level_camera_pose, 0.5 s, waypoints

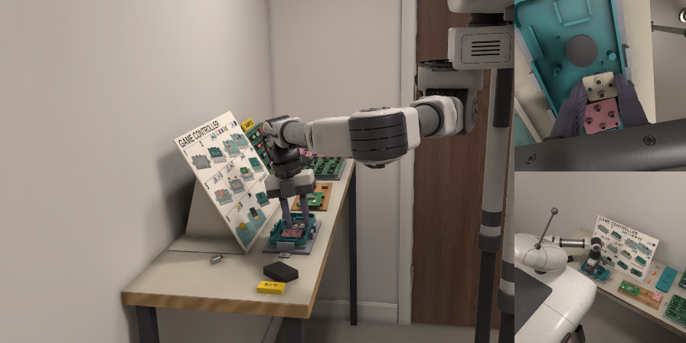R 72 444 1211, 15 99 -3, 96 -15 -23, 32. Base. Camera 483, -1 25 97, 100 6 0
R518611553515599497596485477032 B500500500

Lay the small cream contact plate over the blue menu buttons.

R518611553514599497596485476047
